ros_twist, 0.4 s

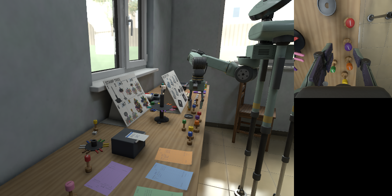R 512 238 124, 1 -1 -100, -100 7 -1, 50. Base. Camera 460 1304 436, 31 -92 -25, -95 -32 0

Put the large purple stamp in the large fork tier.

twist: {linear: {x: -0.035, y: 0.019, z: -0.015}, angular: {x: 0.01, y: 0.01, z: -0.02}}
gripper: {position: 0.050}
cmd_vel: {linear: {x: 0.000, y: 0.000}, angular: {z: 0.000}}
